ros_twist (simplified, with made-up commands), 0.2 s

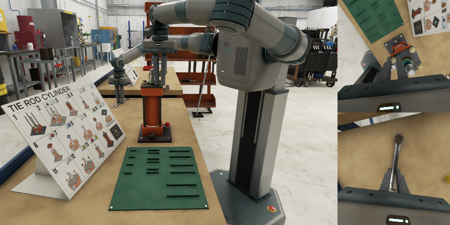R 485 -628 9, 1 0 -100, -65 76 0, 17. L 511 -45 247, 0 0 -100, 64 -77 0, 16. Base. Camera 962 745 430, -50 -80 -33, -85 53 1

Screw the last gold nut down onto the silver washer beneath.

right_twist: {linear: {x: 0.000, y: 0.000, z: 0.000}, angular: {x: 0.00, y: 0.00, z: 0.00}}
right_gripper: {position: 0.000}
left_twist: {linear: {x: -0.004, y: 0.002, z: 0.000}, angular: {x: 0.03, y: -0.02, z: -2.11}}
left_gripper: {position: 0.000}
cmd_vel: {linear: {x: 0.000, y: 0.000}, angular: {z: 0.00}}
